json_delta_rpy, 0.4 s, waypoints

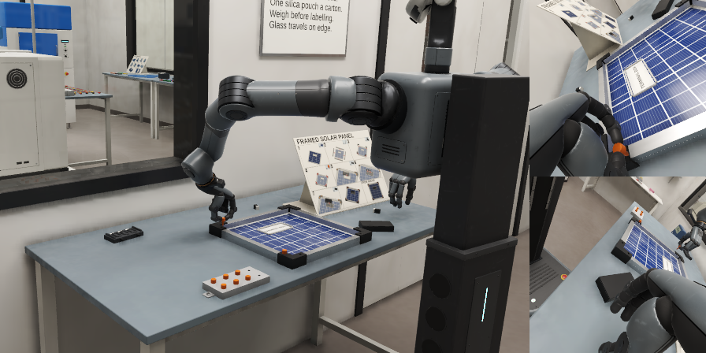R 393 -323 75, 0 0 -100, -9 100 0, 39, tips 17 19 124, 26 75 125, 6 74 125, -13 40 66. L 554 315 57, -1 0 -100, -37 93 0, 3, tips 17 -31 107, 25 -56 109, 6 -45 63, -14 -42 56. Base. Camera -882 1161 620, 80 -55 -24, -56 -83 4

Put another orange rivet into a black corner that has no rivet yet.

{"right": {"position": {"x": -0.1, "y": -0.2, "z": 0.1}, "thumb": {"thumb_x": -0.1, "thumb_y": 0.1, "thumb_z": 0.0}, "index": {"index_x": -0.1, "index_y": 0.1, "index_z": 0.0}, "middle": {"middle_x": 0.0, "middle_y": 0.1, "middle_z": 0.0}, "ring": {"ring_x": -0.1, "ring_y": 0.0, "ring_z": 0.1}}, "left": {"position": {"x": 22.4, "y": -4.9, "z": -5.0}, "rotation": {"roll": 0.4, "pitch": -0.3, "yaw": 3.0}, "grip": 0.01, "thumb": {"thumb_x": 1.4, "thumb_y": -5.1, "thumb_z": -1.4}, "index": {"index_x": -1.0, "index_y": 5.8, "index_z": -3.3}, "ring": {"ring_x": 0.1, "ring_y": 0.0, "ring_z": -0.1}}}
